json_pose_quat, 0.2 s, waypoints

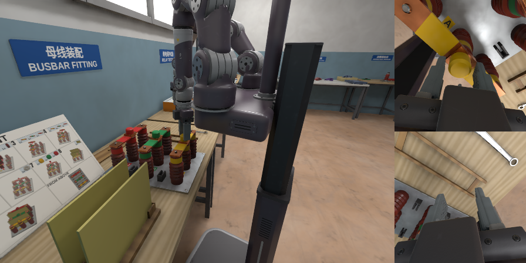R 466 -212 1081, 1 0 -100, -51 -86 -1, 47. L 242 74 1027, 0 0 -100, 80 -60 0, 47. Base. Camera -165 682 1351, 45 -80 -39, -87 -50 1
{"right": {"position": [0.466, -0.212, 1.081], "rotation": [0.002, -0.964, 0.267, -0.005], "gripper": 0.047}, "left": {"position": [0.242, 0.074, 1.027], "rotation": [0.002, 0.895, 0.446, 0.001], "gripper": 0.047}, "base": [0.000, 0.000, 0.000]}

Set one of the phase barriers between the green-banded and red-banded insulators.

{"left": {"position": [0.244, 0.082, 1.046], "rotation": [0.001, 0.895, 0.446, 0.001]}}
